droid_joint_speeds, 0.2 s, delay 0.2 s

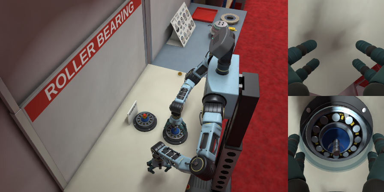R joints 29 11 -79 101 31 -96 -90, 276 40 70, 0 -1 -100, -99 16 0, 112, tips 18 -68 130, 19 69 129, -19 69 129, -19 -69 130. L joints -7 79 -30 117 60 -64 58, 318 367 83, 0 0 -100, -93 -37 0, 59, tips 19 38 120, 19 -38 120, -19 -38 120, -19 38 120. Torso joints 883. Base. Camera 146 1085 1499, 21 -66 -72, -97 -25 -5

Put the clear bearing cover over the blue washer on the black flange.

[-0.01, -0.01, -0.02, -0.07, -0.02, 0.06, -0.01, 0.05, 0.000, 0.000, 0.000, 0.000, 0.000, 0.000, 0.000, 0.000, 0.000, 0.000, 0.000, 0.000, 0.00, 0.00, 0.00, 0.00, 0.00, 0.00, 0.00, 0.46, 0.000, 0.000, 0.000, 0.000, 0.000, 0.000, 0.000, 0.000, 0.000, 0.000, 0.000, 0.000, 0.000, 0.000, 0.000, 0.00]
